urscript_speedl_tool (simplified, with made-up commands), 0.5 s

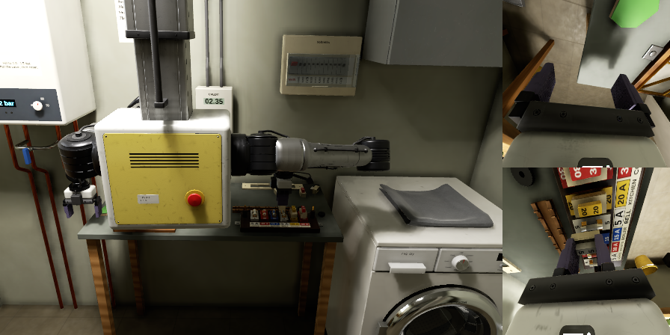R 134 607 1184, 0 100 0, 4 0 -100, 29. L -612 643 1119, 0 100 0, 100 0 6, 94. Base. Camera 698, 1 37 93, 100 -2 0

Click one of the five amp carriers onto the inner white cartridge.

right: speedl(in_tool([0.016, 0.021, 0.015, 0.01, 0.00, 0.04]), a=5)
right: rq_move(202)
left: speedl(in_tool([0.000, 0.000, 0.000, 0.00, 0.00, 0.00]), a=5)
left: rq_move(0)
set_base([0.000, 0.000, 0.000])
